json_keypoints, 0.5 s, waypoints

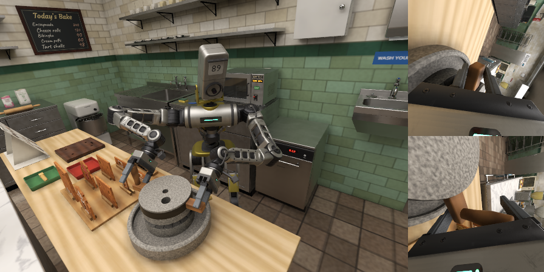R 530 -305 1014, 74 -36 -57, 51 -24 82, 105. L 628 -47 988, 79 -38 -47, 43 -21 88, 36. Base. Camera 1125 22 1482, -90 -6 -43, -3 100 -8
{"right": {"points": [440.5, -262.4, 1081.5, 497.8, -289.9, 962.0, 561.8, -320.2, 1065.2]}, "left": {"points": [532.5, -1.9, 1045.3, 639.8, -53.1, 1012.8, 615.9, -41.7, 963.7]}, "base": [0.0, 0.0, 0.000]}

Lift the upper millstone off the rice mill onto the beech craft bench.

{"right": {"points": [433.7, -258.7, 1093.4, 495.4, -288.1, 979.2, 552.8, -315.3, 1075.3]}, "left": {"points": [525.5, -0.5, 1058.8, 630.9, -50.7, 1022.7, 611.5, -41.4, 982.2]}, "base": [0.2, 0.1, 0.001]}
